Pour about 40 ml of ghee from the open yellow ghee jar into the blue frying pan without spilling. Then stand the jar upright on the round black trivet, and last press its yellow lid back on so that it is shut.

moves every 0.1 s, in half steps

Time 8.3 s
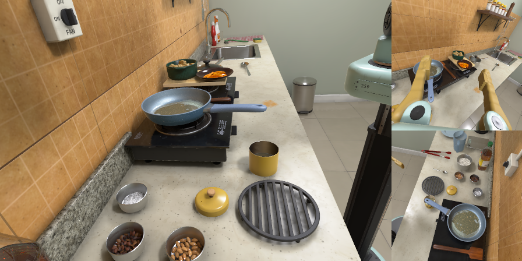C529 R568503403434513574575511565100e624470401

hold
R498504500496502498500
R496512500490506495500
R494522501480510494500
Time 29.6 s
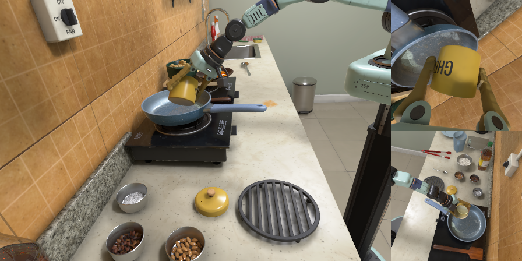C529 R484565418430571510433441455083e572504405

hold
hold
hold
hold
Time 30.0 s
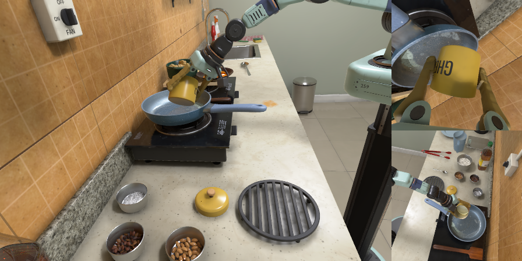C529 R484565418430571510433441455083e572504405

hold
hold
hold
R498496500494508501500
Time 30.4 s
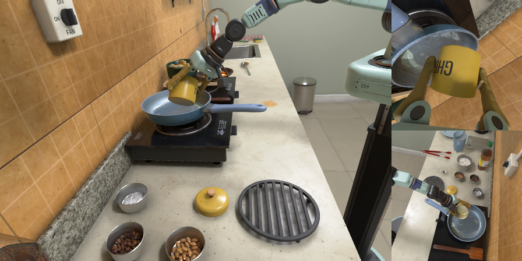C529 R484565418430571510433441455083e572504405

R496492502486516503500
R496490504482518502500
R496490504482518502500
R496490504482520502500
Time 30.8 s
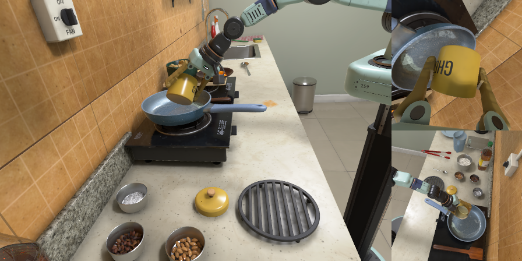C529 R483564418430571510430435471083e571505405

R496490504484520505500
R496490504486516503500
R498490504486514503500
R498492504488514503500
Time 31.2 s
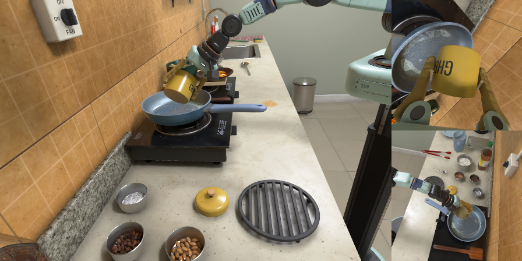C529 R482562419430571511428431487083e571506405

R498494504488512503500
R498494504490512501500
R500494504490510501500
R500494502492510501500
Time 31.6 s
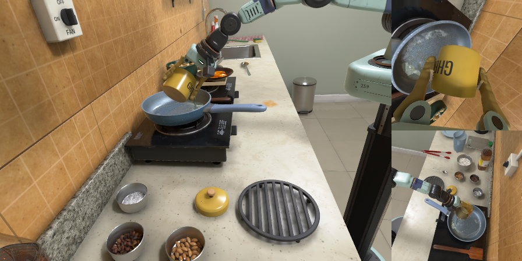C529 R481561420430571512429430499083e571507405

R500494502492508501500
R500496502492508501500
R500496502494506501500
hold
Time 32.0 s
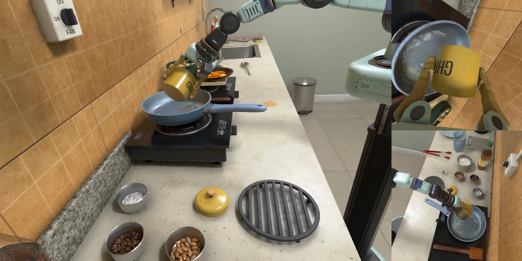C529 R481561420430571512429430507083e571507405

hold
hold
hold
hold
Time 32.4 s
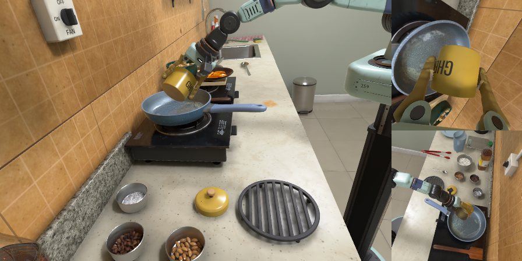C529 R481561420430571512429430507083e571507405

hold
hold
hold
hold
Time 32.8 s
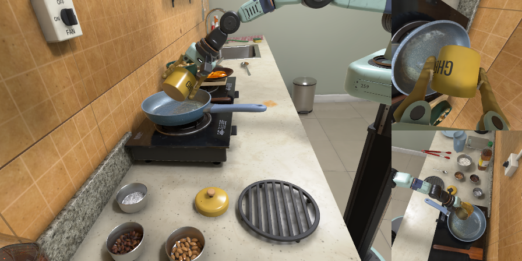C529 R481561420430571512429430507083e571507405

hold
R502500498504496500500
R502502498510490499500
R504504496514484497500
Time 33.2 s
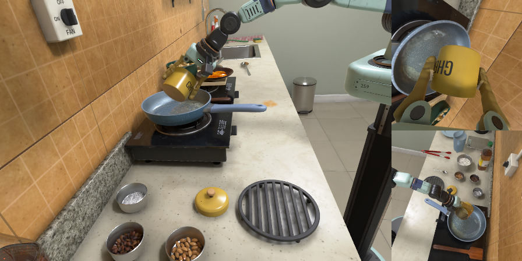C529 R481561420430571512429430503083e571507405

R506508495518480498500
R507508493520478498500
R507508493520478498500
R506506495520478496500
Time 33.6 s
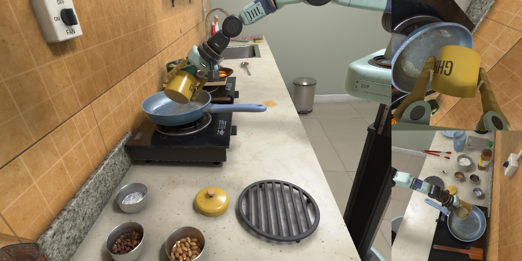C529 R482563419430571511429432482083e571505405

R506506497520480496500
R506508497520480498500
R506508497518480498500
R506506497514484497500
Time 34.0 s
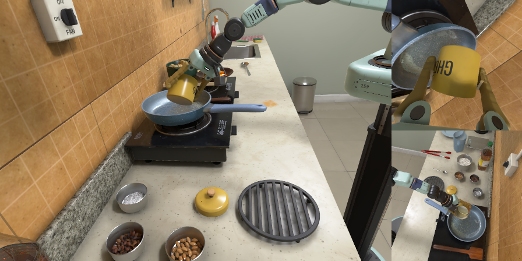C529 R483565418430571511431438462083e571505405

R504502498510488499500
R504500498506494499500
R502500500
hold
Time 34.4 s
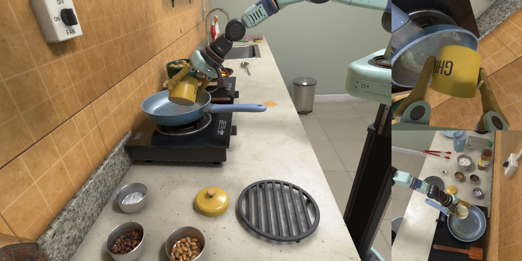C529 R484565418430571511433441455083e572504404

hold
hold
hold
hold
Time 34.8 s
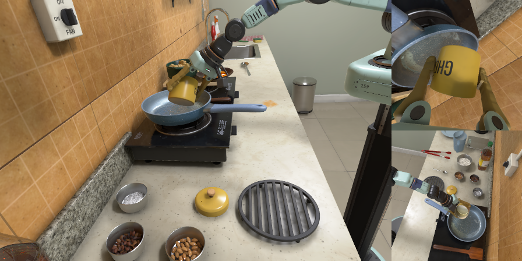C529 R484565418430571511433441456083e572505404

hold
hold
hold
R504492496504496500500
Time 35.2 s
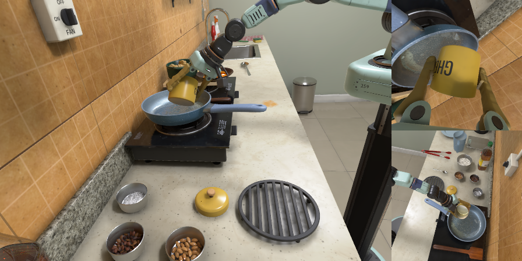C529 R484565418430571511433441456083e572505404

R507482491508490501500
R514472481512484501500
R520466472516478501500
R527466462520472502500
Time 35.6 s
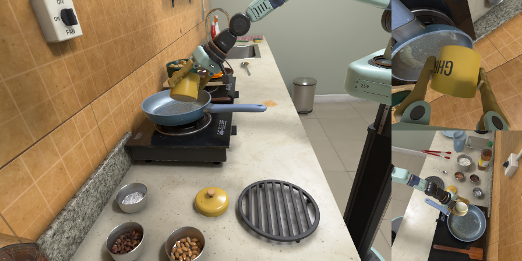C529 R486561414429570509439445444083e574499403

R534472455524470500500
R539486447524468502500
R541496441522466502500
R543506437522466504500
